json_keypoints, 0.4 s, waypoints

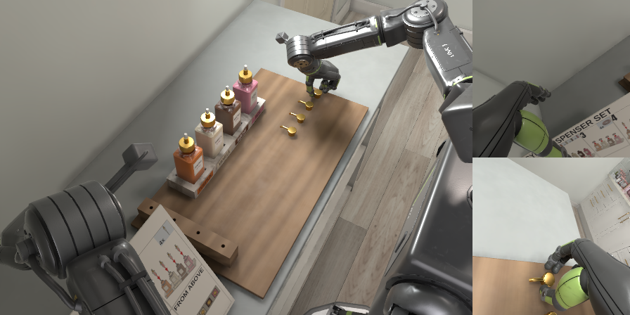R 442 -493 34, 0 0 -100, -46 -89 0, 27, tips 15 27 123, 23 69 125, 6 70 124, -10 40 64, -21 39 58. L 467 354 411, 0 0 -100, -100 0 0, 96, tips 15 12 123, 21 -106 124, 4 -106 125, -13 -107 122, -28 -104 102. Base. Camera 158 455 920, 32 -54 -78, -86 -51 -1
{"right": {"points": [442.1, -493.5, 154.4, 452.9, -472.7, 34.4, 431.5, -514.2, 34.4], "thumb": [15.3, 27.5, 123.4], "index": [23.3, 68.6, 125.0], "middle": [6.0, 69.6, 124.3], "ring": [-9.6, 40.3, 64.4], "little": [-20.8, 39.0, 57.8]}, "left": {"points": [467.0, 354.2, 531.1, 408.9, 353.9, 411.2, 524.9, 354.1, 411.1], "thumb": [15.0, 12.0, 123.1], "index": [21.1, -105.7, 124.2], "middle": [4.0, -106.2, 125.3], "ring": [-12.6, -106.9, 121.5], "little": [-28.2, -104.4, 102.2]}, "base": [0.0, 0.0, 0.000]}

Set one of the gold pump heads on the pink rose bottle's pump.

{"right": {"points": [441.5, -493.4, 154.9, 450.1, -476.8, 34.9, 433.1, -510.0, 34.9], "thumb": [15.2, 31.1, 124.4], "index": [23.6, 61.8, 125.3], "middle": [6.0, 63.0, 125.2], "ring": [-9.8, 40.5, 66.4], "little": [-21.1, 39.0, 59.1]}, "left": {"points": [466.9, 354.5, 531.1, 409.0, 354.2, 411.1, 525.0, 354.3, 411.1], "thumb": [15.0, 11.9, 123.1]}, "base": [0.0, -0.5, -0.001]}
